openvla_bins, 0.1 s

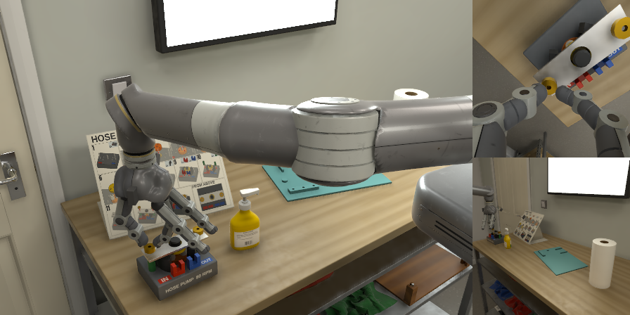R -179 166 936, 1 89 46, 99 6 -14, 10, tips 0 -17 176, 30 125 157, 0 16 178, -30 121 160. Base. Camera 1535, -1 -89 -46

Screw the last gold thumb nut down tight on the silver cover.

128 128 129 128 93 110 18 128 128 128 128 128 128 128 128 128 128 128 128 128 128 128
